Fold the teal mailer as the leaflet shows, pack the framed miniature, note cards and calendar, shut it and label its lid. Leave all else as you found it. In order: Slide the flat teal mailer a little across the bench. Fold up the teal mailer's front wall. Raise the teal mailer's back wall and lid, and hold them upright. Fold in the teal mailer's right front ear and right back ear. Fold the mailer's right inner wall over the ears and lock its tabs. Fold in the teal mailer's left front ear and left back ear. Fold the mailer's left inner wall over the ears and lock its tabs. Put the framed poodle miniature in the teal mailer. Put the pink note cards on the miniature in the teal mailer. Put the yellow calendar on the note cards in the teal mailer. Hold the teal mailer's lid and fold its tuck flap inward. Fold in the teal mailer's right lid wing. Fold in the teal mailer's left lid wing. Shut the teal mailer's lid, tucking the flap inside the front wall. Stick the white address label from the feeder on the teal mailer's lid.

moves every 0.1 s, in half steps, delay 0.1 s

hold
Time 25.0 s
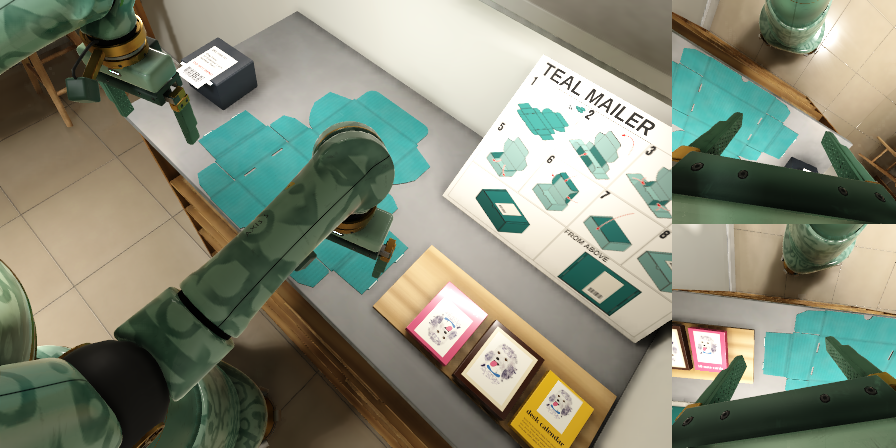C561 R508634311500600500409500541110e461584256 L440617354499600500409499542110e378575318

Re509502493
Re522504482
Re530502475
R500498498 L500498498
hold
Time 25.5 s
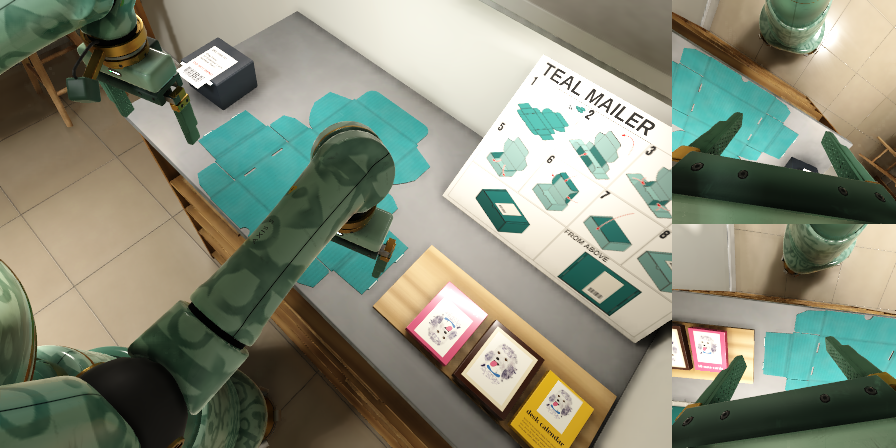C561 R508635311500600500409500541110e465585253 L440617354499600500409499542110e378575319

hold
hold
hold
hold
B502501494
B506502480
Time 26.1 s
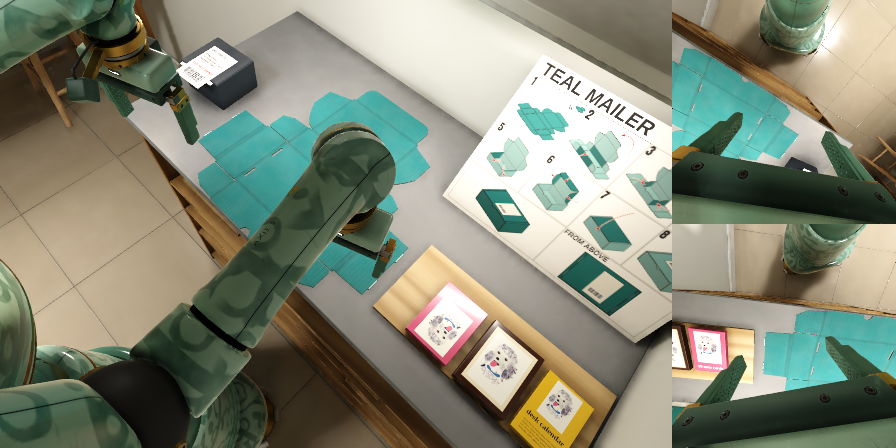C561 R508634311500600500409500541110e465585253 L440617354499600500409499542110e378575318

B511504463
B515505449
B518505439
B519506434
B519506435
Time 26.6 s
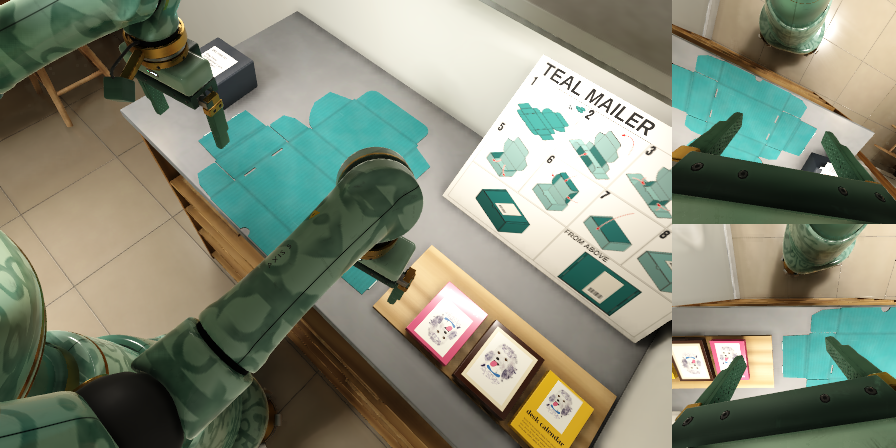C561 R516634301500600500416500554110e464585250 L454617354499600500417499555110e388575328

B517505442
B514504453
B509503468
B504502486
hold
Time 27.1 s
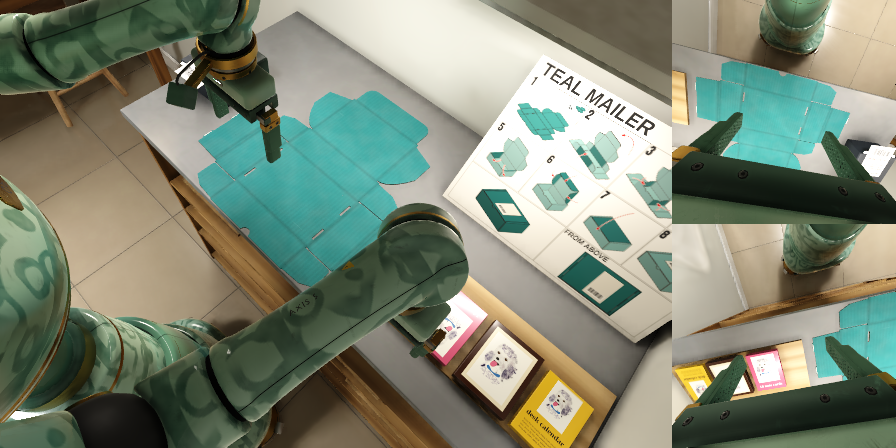C561 R524635287500600500428500570110e463585246 L474617350499600500429499570110e403575338

hold
hold
hold
hold
L504496504502500498500
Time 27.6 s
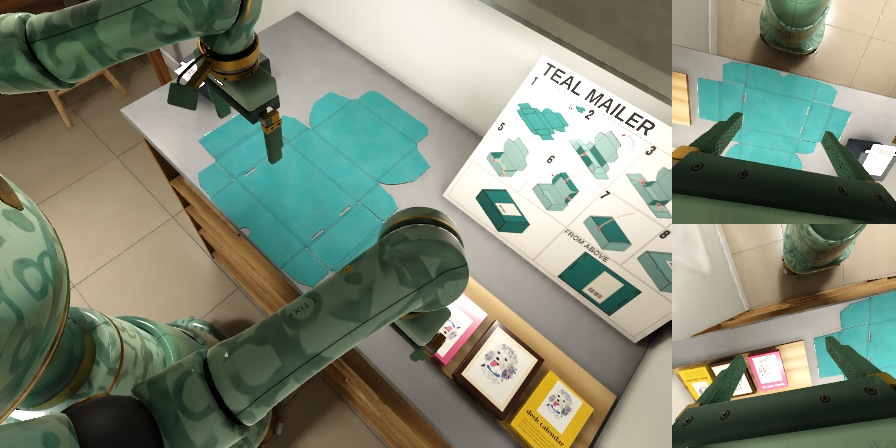C561 R523635286500600500428500570110e463585246 L474617350499600500429499571110e403575338

L515488513509498493500e500494522
L531480527519496484500e498488544
L544472538526496478500e494480563
L546470544530498473500e491472577
L542476546530500471500e488464585
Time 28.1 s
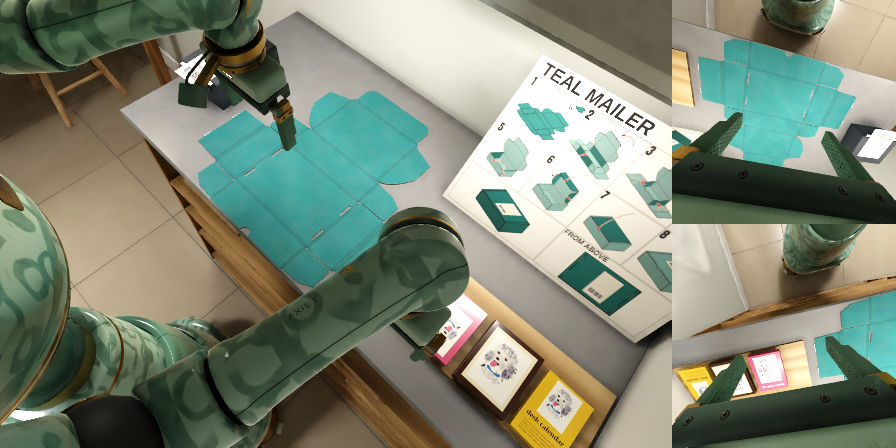C561 R523634286500600500428500570110e463585246 L480613355510599513428498569110e403572346

L532484545528502471500e483460584
L520490542522504474500e481460574
L509496533514504481500e479466560
L502500524507504487500e486474541
L501502512503502494500e492486521
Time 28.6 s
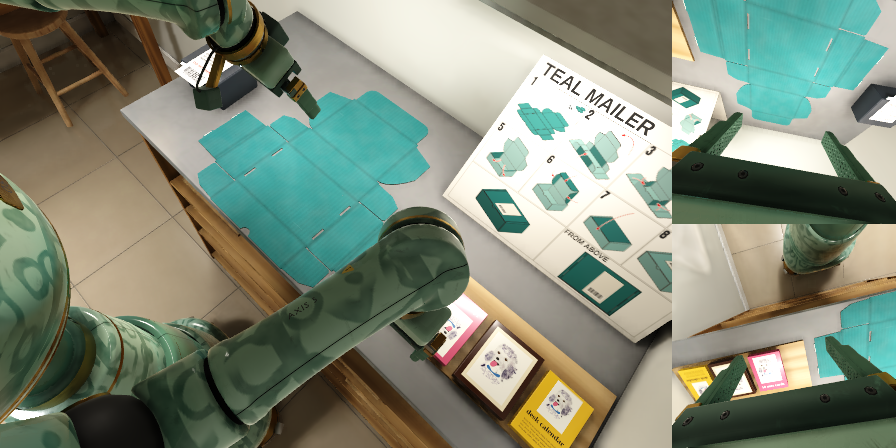C561 R523634286500600500428500570110e463585246 L488609367532588535428499570110e399562366

hold
hold
hold
R500500498
R503502490493494495500
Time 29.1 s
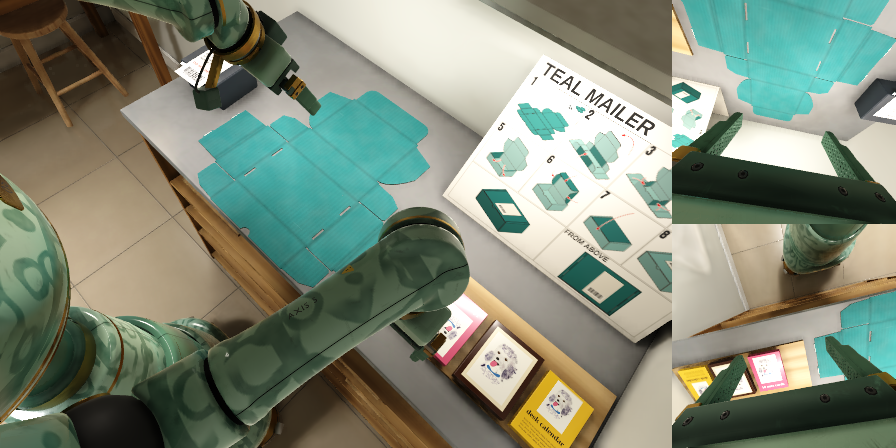C561 R523634286500600500428500570110e463585246 L488610369535587536429500570110e398560369

R509504471483484487500
R518504450472472480500
R526500433461460471500
R533492425449446464500
R535480423436432462500
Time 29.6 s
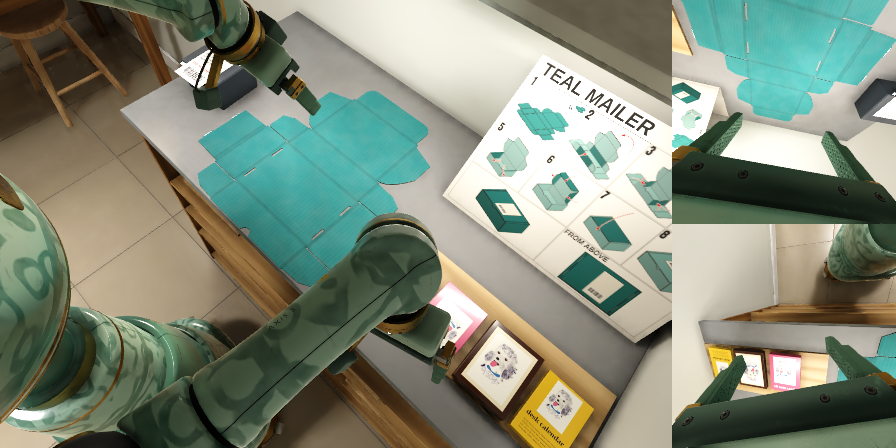C561 R528635274521595479416529546110e462585240 L488610369535587536429500570110e398560369

R536462429424420457500
R536440449416412453500
R532420479409406450500
R523404514404404442500
R510390549404404436500
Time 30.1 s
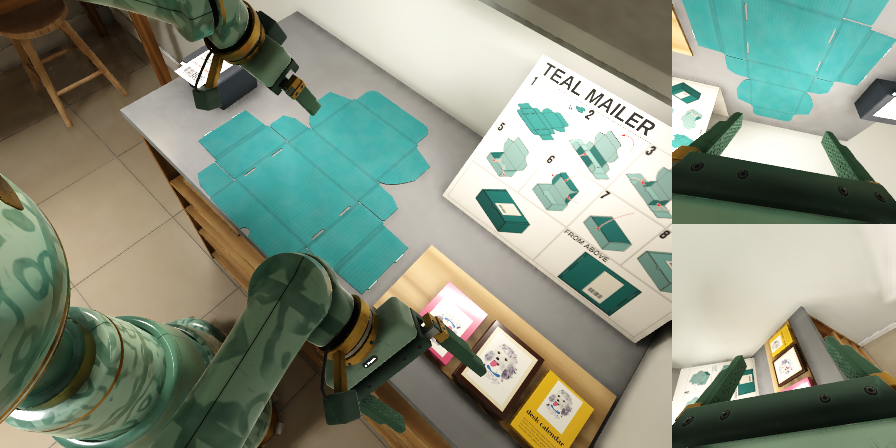C561 R537620262582545464443559444110e460584219 L488610369535587535429500570110e398560369

R489384583405408430500
R459390608407410422500e523476446
R424410621406414416500e522476452
R390440620410420414500e526476457
R365476604414424415500e531474461
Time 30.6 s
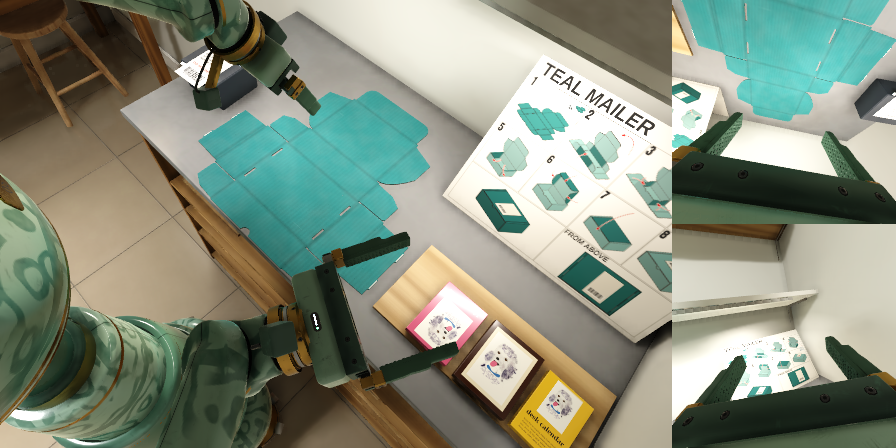C561 R526593288589475537535487407110e465578202 L488610369535587536429500570110e398560369

R351512582420430417500e531472465
R348540556428436418500e529474469
R356560529437440423500e528476473
R372570503446448431500e526476476
R394570487454456440500e522478480
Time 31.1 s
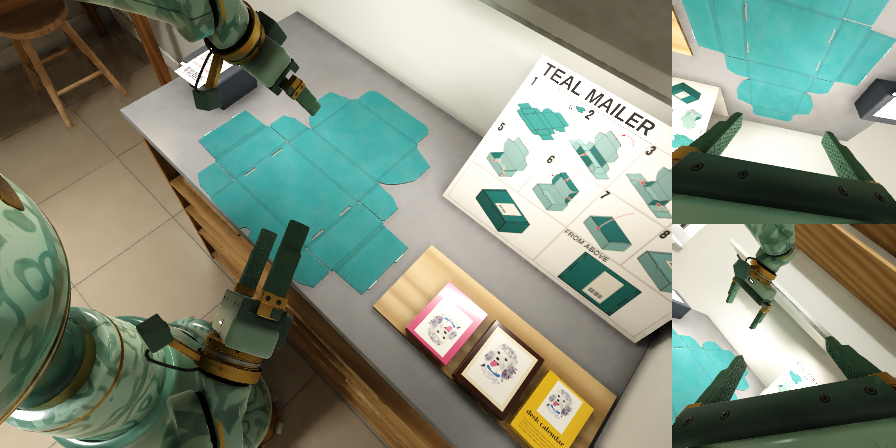C561 R487601303526478594532410470110e471571193 L488610369535587536429500570110e398561369

R418564479465462451500e519482486
R442552479475470462500e515486491
R465534485484480475500
R483518491491490487500
hold
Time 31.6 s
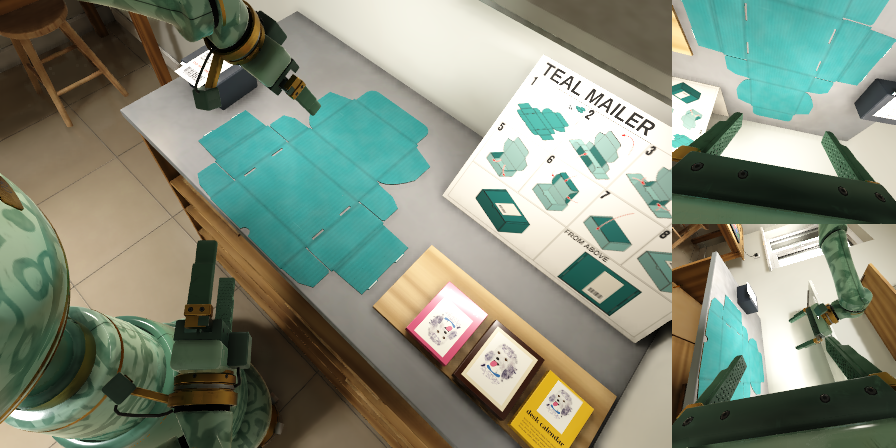C561 R469615298495500600500400500110e476567189 L488610369535587536429500570110e398560369

hold
hold
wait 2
R500504500 L500502500e498510496
R500512500e504512502 L498512500e495528488
R500522500e506522501 L498524500e494544482
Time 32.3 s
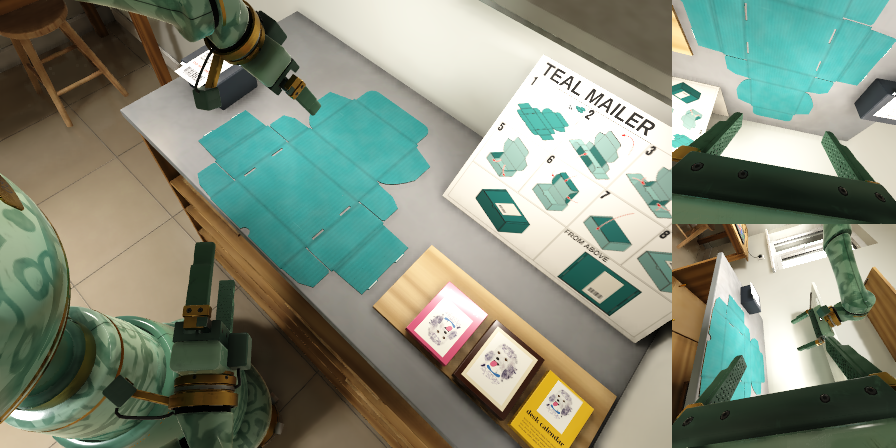C561 R469616298495500600500400500110e476568189 L488610369535587535429500570110e398563368

R500532500e508532501 L500532500e496554480
R498540500e506540503 L500542500e496562480
R500548500e505544506 L500548500e496564478
R500550500e505544508 L500550500e496560480
R498544500e504542504 L500546500e497556484
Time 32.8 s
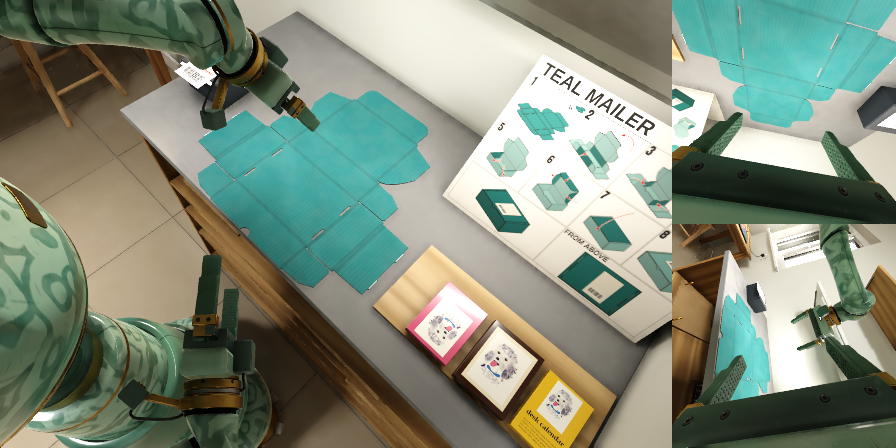C561 R469626298495500600500400500110e477576190 L488620369535587535429500570110e397576363

R500544500e504542502 L500542500e497554486
R500544500e504542502 L500544500e497554486
R500538500e504540502 L500538500e499552488
R500538500e504538502 L500540500e499552488
R500538500e504538502 L500538500e499550490
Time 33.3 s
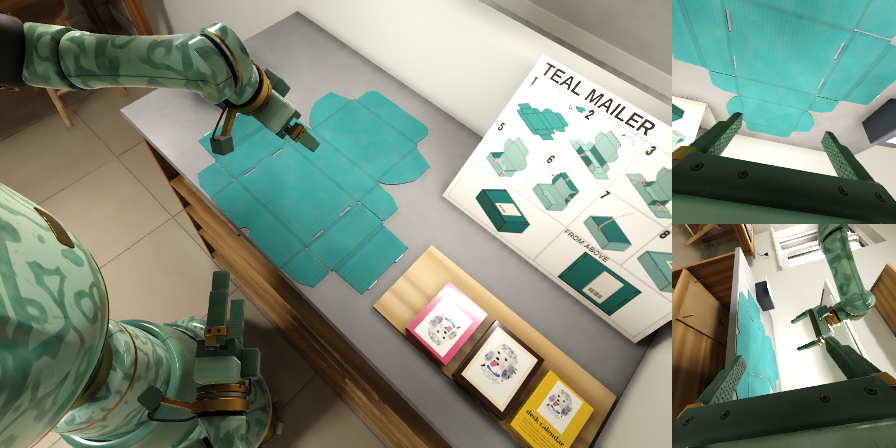C561 R469638298495500600500400500110e478588191 L488632369535587535429500570110e397591359

R500540500e504540502 L498540500e499552490
R500542500e504540502 L498542500e499554488
R498540498e504540502 L500542500e499554488
R498540498e504538500 L502538500e501552488
R500544500e504540504 L500542498e501554484
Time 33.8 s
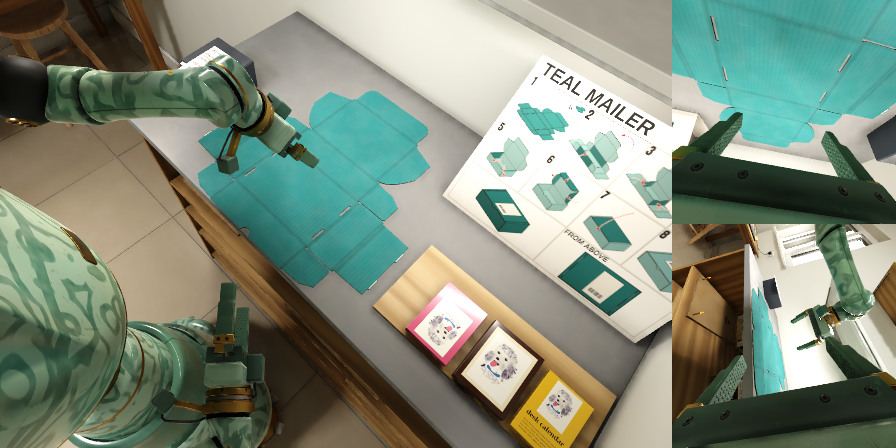C561 R469649298495500600500400500110e480598192 L488644369535587535429500570110e396605356

R500542500e504540504 L498542500e499554484
R500538500e504538502 L500540502e501552486
R500538500e504538502 L500538500e501552484
R500540500e506538501 L500538500e500552482
R500540500e506538503 L500540500e500554480
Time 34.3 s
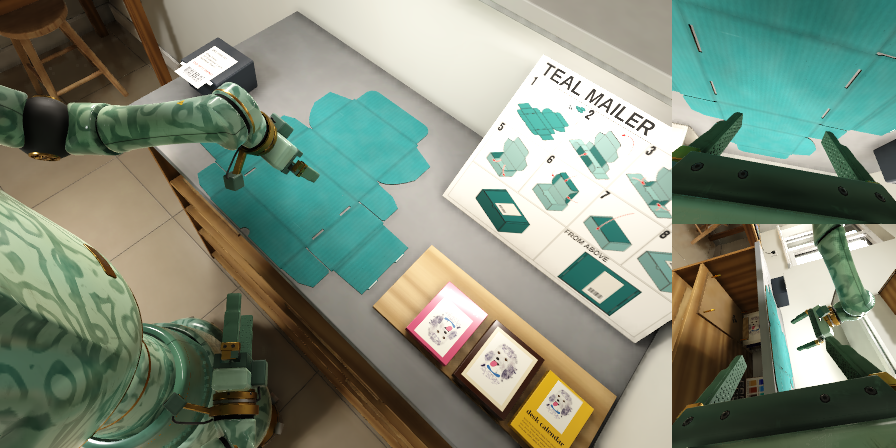C561 R469660298495500600500400500110e481609192 L488655369535587535429500570110e397619352

R500536500e506538501 L500538500e502554474
R500530500e506534499 L500530500e503554472
R500522500e508528497 L498522500e505546469
R500512500e506516499 Le505528469
Re502504502
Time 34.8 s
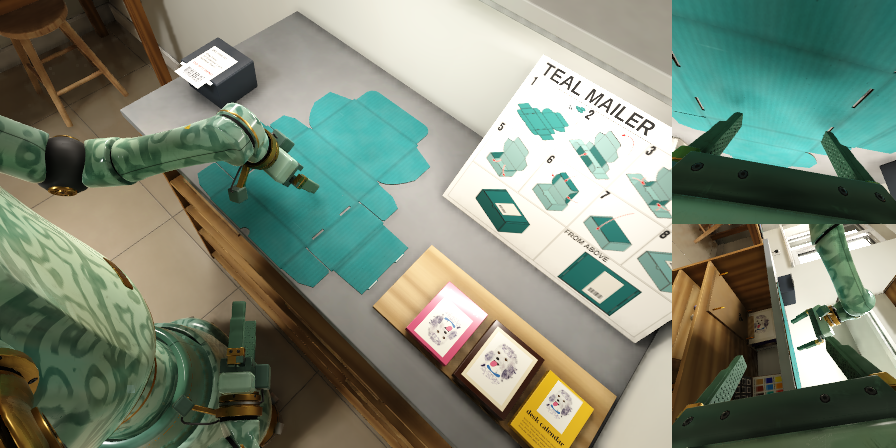C561 R469669298495500600500400500110e483619192 L488664369535587535429500571110e398633345

hold
R498500500
L500502500
hold
L500506498502500500494
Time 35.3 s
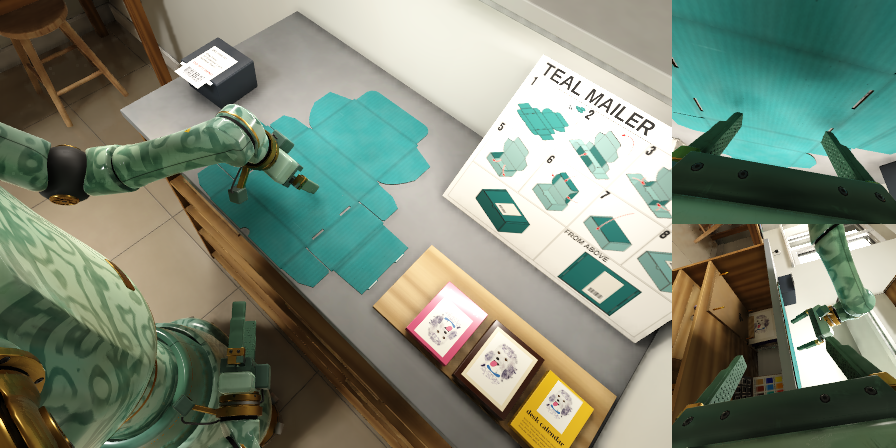C561 R469670298495500600500400500110e483619192 L488664369535587535429500570110e398634343

L500514498502502498500
L500518498
L498516500
L500512500
L500512500
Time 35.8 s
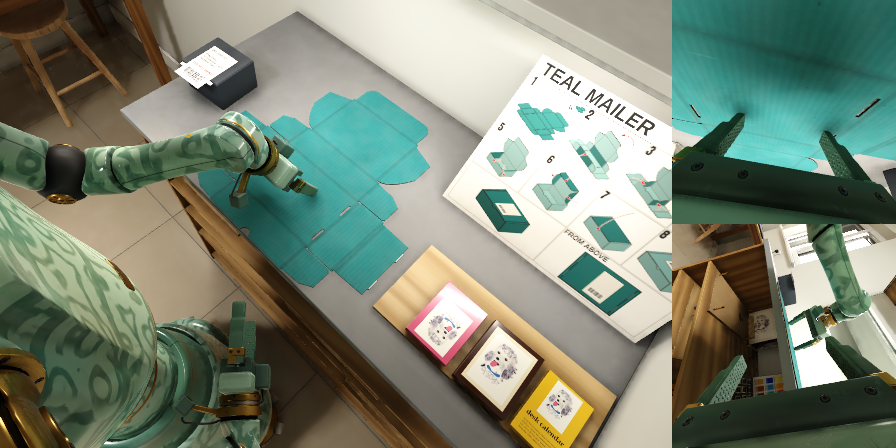C561 R469670298495500600500400500110e483619192 L488667368536586536430500571104e397634344

L495514490
L484516475
L473516462
L468514457
L470514456
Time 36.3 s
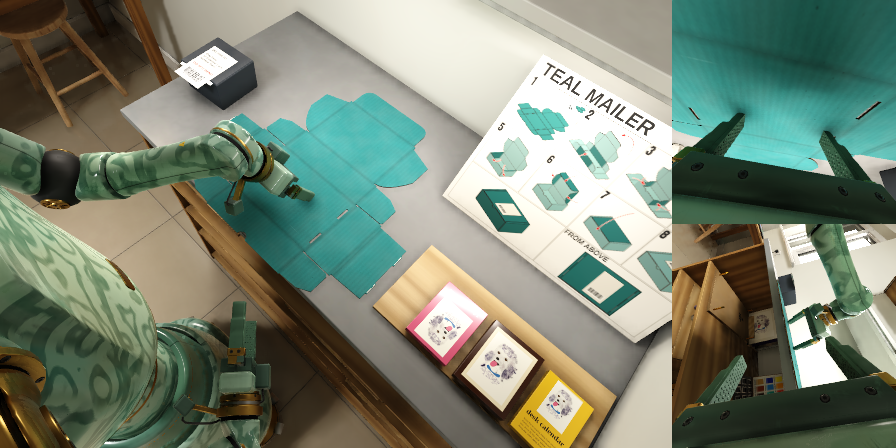C561 R469670298495500600500400500110e483619192 L485667365537585537430500571104e394636341

L470514458
R500500500 L470514456
L470514455
L477514464
L486514481
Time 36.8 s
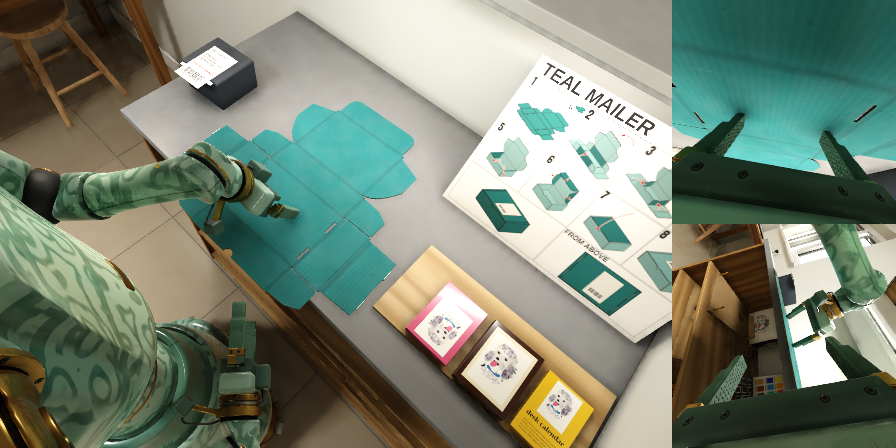C561 R469670298495500600500400500110e483619192 L478667355537585537430500571104e387639334

hold
L495514494
hold
Le500500520
L497512494e499494556
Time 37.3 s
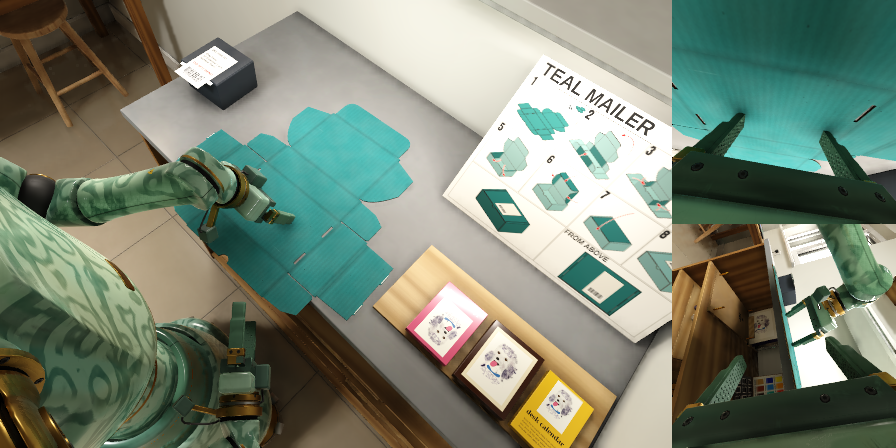C561 R469670298495500600500400500110e483619192 L477667353537585537430500571104e386639334

Le503486578
Le506478586
Le510470587
Le514464587
L500512498496502502500e520458585
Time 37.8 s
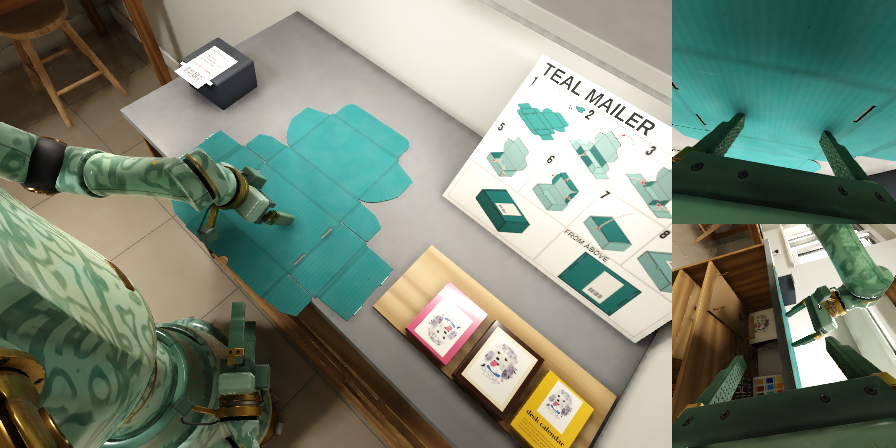C561 R469670298495500600500400500110e483619192 L477667352536586537429500571104e388635351

Le523452580
R504498520500498500460 L494492503494500503460e516458563
R509498553500494500460 L482456506490496503460e503476538
R508496568500494500460 L461432516482486502460
R503496558500496500460 L430442524468474505481e452498520
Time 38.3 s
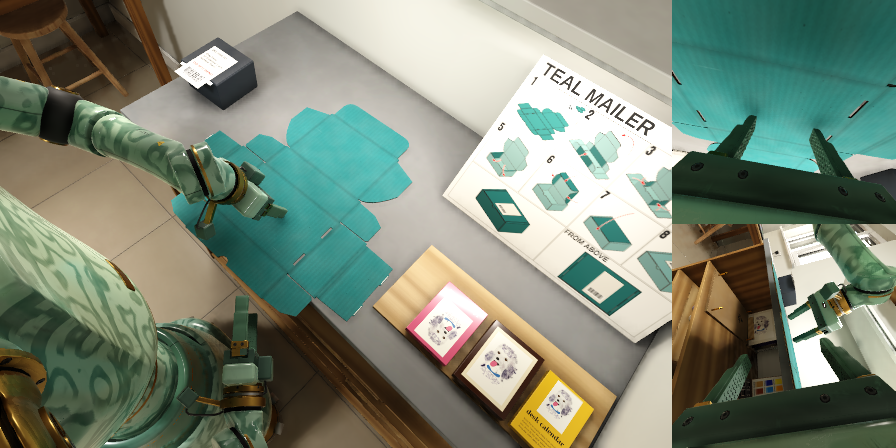C561 R470670304493500600500400500081e484621195 L475664353534587534428501569063e392626368

R498498542500498500466 L409454532461466508500e437488536
R495500537 L403458535457462508500e430478546
R497500528498500500464 L405460533457462510500
L405460533457462510500
R500500502 L405458533457462510500
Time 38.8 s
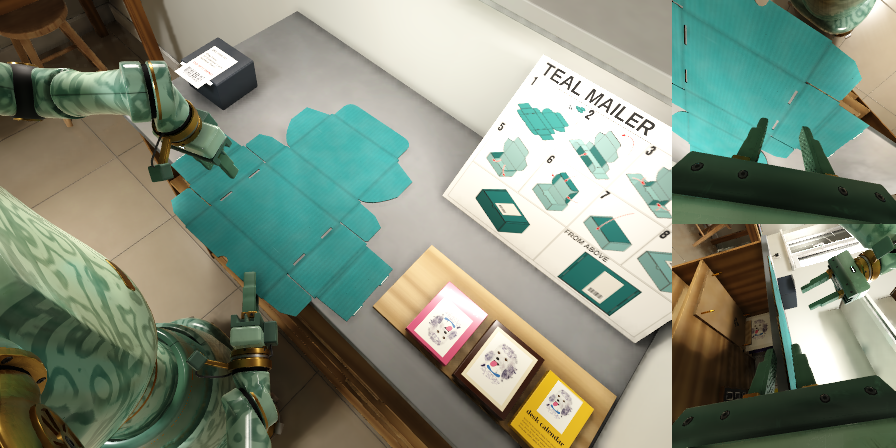C561 R470669316491500600500400500007e484626203 L453651361522597510410516541044e375622377

L405458533455462508500
L416456530455462508500e404442527
L434456524453462510500e423448519
R493496495506500495500 L451458518453460510500e439452513
R485486487515500487500 L463458515453458510500e449454511
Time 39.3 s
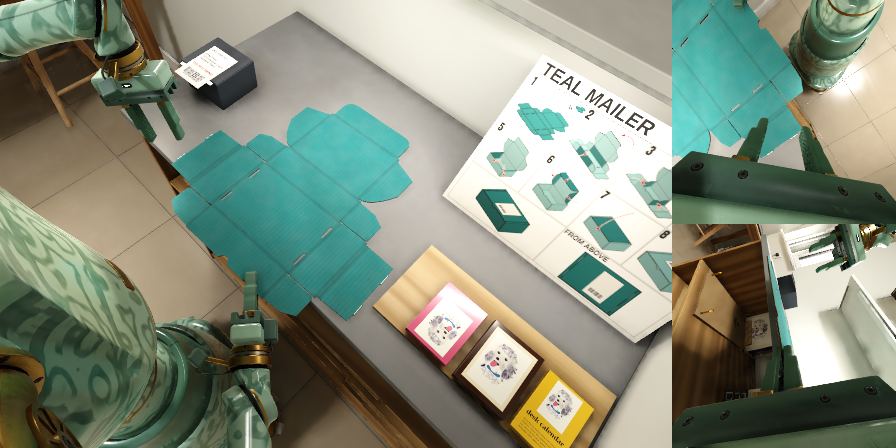C561 R470669316491500600500400500002e484626203 L430640369517595476402518499044e351607387

R478476482522502480500 L469458515451458510500e452458506
R476474480524502478500 L471458515451460508500e452462500
R474474480524502478500 L473456514453460508500e454462498
R476474482524502478500 L473456514453460508500e453460494
R483478485526498478500 L473456516453460508500e455460492
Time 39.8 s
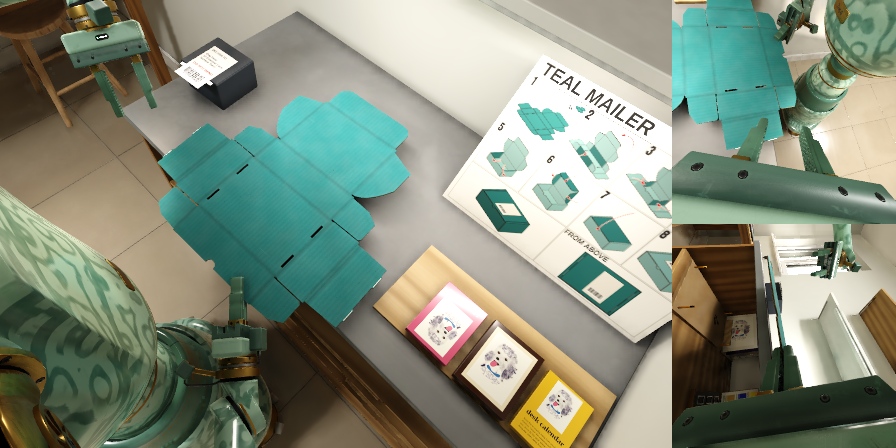C561 R465664312491484598483403483003e480627201 L421628374526579444410499457044e337596388

R495484494526488480500 L474456518453460508500
R506488499524482480500 L491460517453460510500
R510488501522480478500 L521464512451460508500
R510490499524482480500 L541468508453460508500
R510490499524482480500 L547470510453460508500
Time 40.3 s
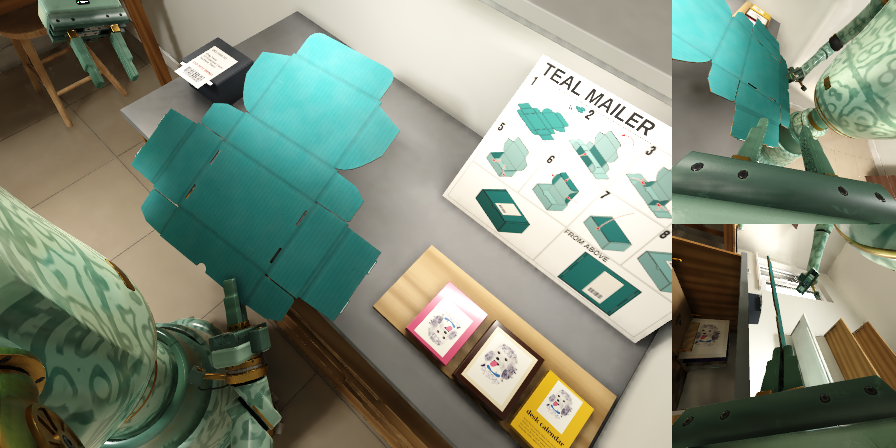C561 R463660310475466591468415459003e484629207 L419617378546552428433467434044e328587386

R508490499524482480500 L547470512453460508500
R510492499524482480500 L547470512453460508500e499524488
R508494499519486484500 L537476509463468507500e499524488
L516488505482484504500
hold
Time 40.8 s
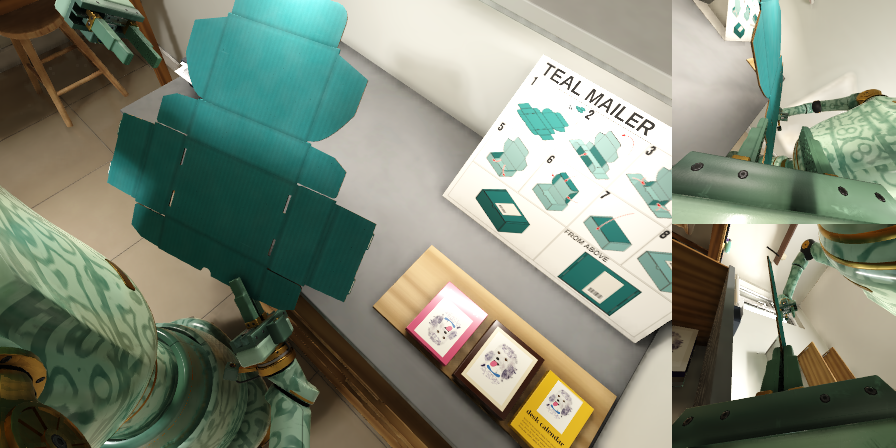C561 R466658310454455576463432437003e490630217 L431610381568526432461434436044e329592385

R498498500502500500500
hold
hold
L528514481496502502510
L557528463490502505500
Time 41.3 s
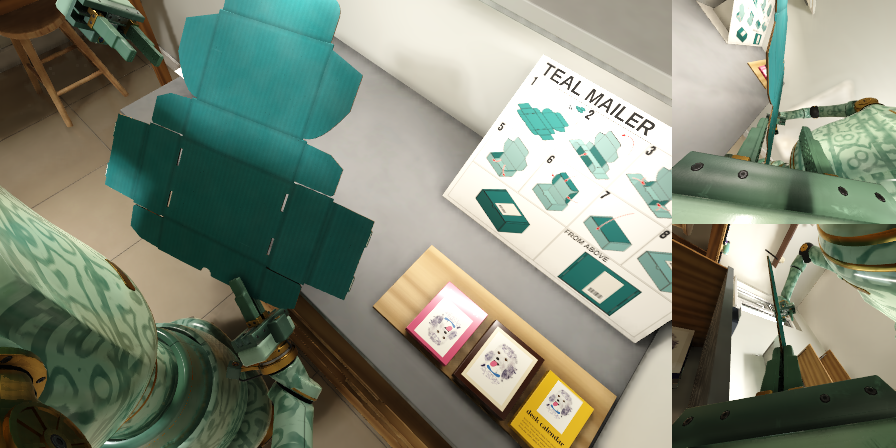C561 R466658310453454575462433436003e491630218 L431609381570525433463433436044e329592384

L571532458489502507500
L567530458491502507500
L551520463494502505500
L533512467498500502500
L525510470
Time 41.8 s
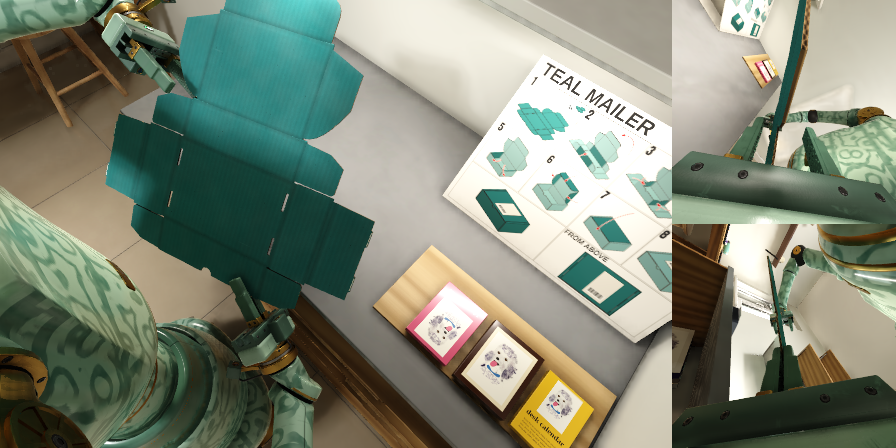C561 R466658310453454576462433436003e491630218 L447617371566523429465426443054e342604385

L524508474500500500460
L515504485500500500460
L506500495500498500460
L500500498500500500481
hold
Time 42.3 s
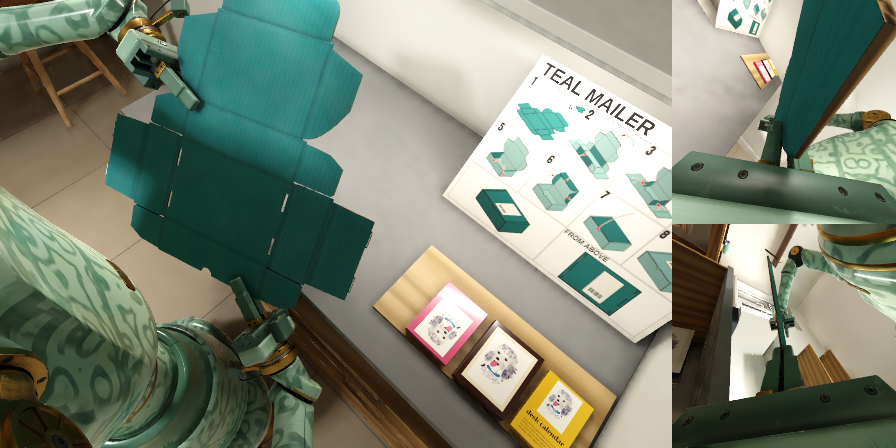C561 R466658310453454576462433436003e490630218 L452618366567523429465425443002e346607385

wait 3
R500498500
hold
R500496500498500502500 L500500500
R496492496481502514500 L504504502506502497500
R493490493464506523500 L510510501514504495500
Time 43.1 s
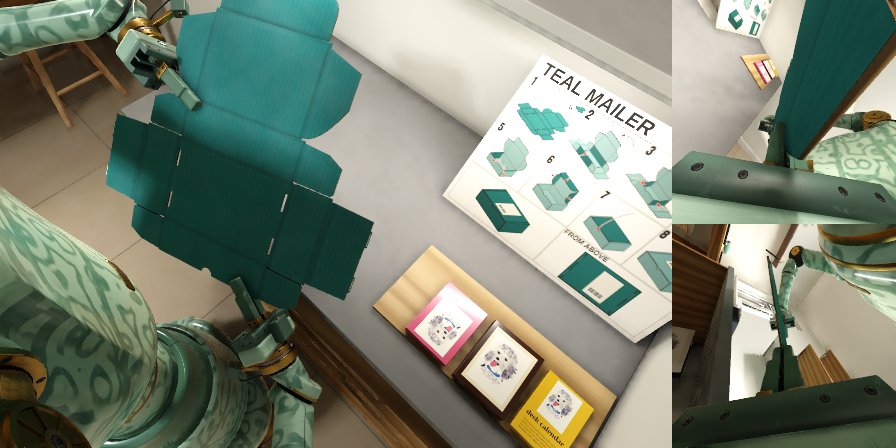C561 R466657310453455576462432437003e491630217 L452618366567523429465426443003e346607385

R491486491456508530500 L512512501516506495500
R491486493456508530500 L514512501516506495500
R491488495457508532500 L514514503518508494500
R492488497455508532500 L514516501518508494500
R496488498455508532500 L514520501515508493500
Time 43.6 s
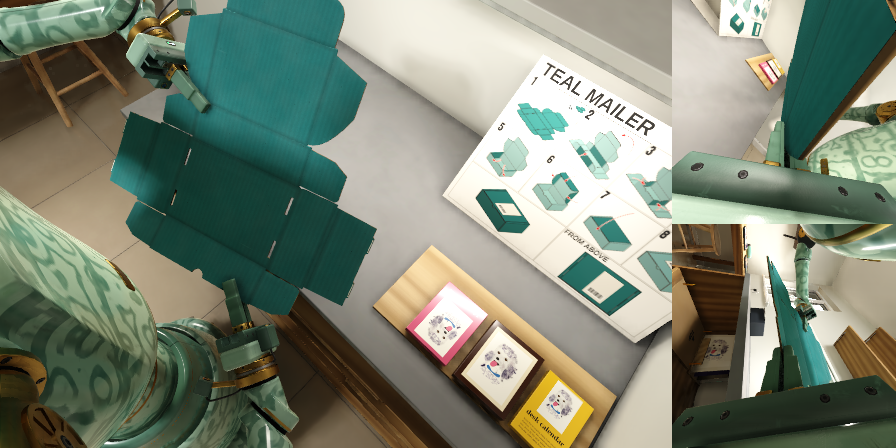C561 R464655308467478592479407470003e492621201 L456621367565529430460435435003e350608386

R498488502457508534500 L516522501515508493500
R498488504457508534500 L516524503517508492500
R499488506457508534500 L516524503517508492500
R501490508459508534500 L516524501515510491500
R503492512459508536500 L516526501515510491500
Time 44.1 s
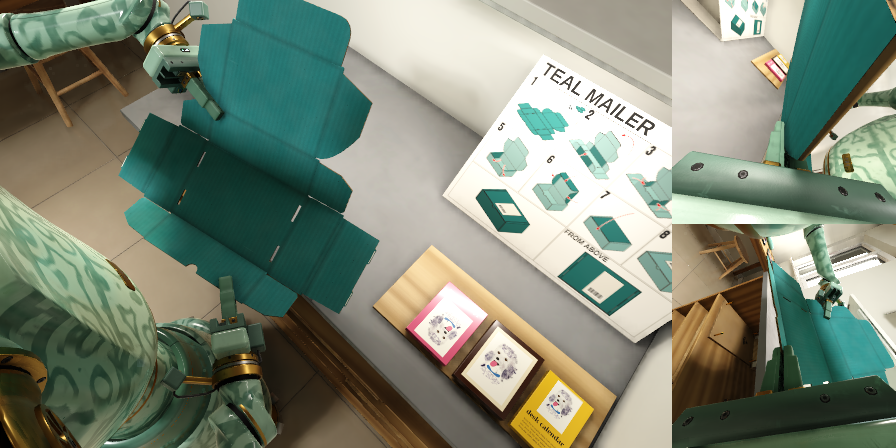C561 R463652307476515596510402518003e493612191 L460627369563536431452449429003e357611385

R503494514459508536500 L514526503513508491500
R503494514461508536500 L514526503513508491500
R505494514461510536500 L514526501513508489500
R510498517459510538500e497528528 L516526501513510487500
R512500519461510538500 L516528503513510487500
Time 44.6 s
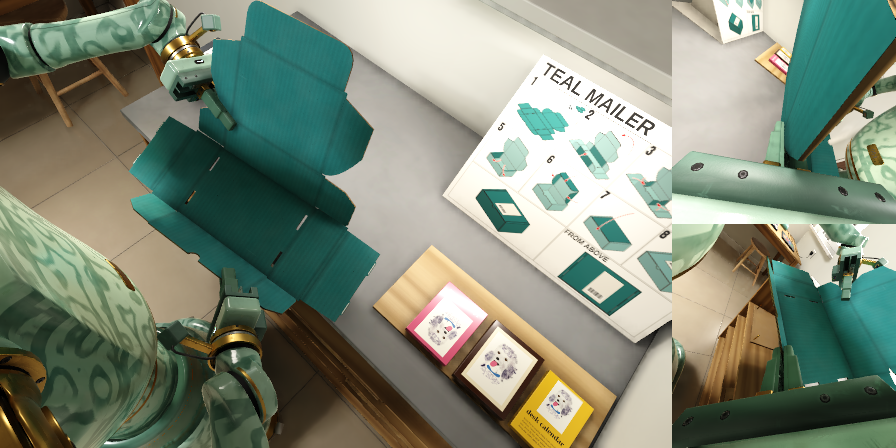C561 R464651310473542587537422550003e487616191 L464634369561540432444461427003e361614384

R512500521461510540500 L514528503513508487500
R512504521461510540500 L512528503511508487500
R514506521461510540500 L512528503511508487500
R516508521461510540500 L512530503511508487500
R516510521461510540500 L510532503511508487500
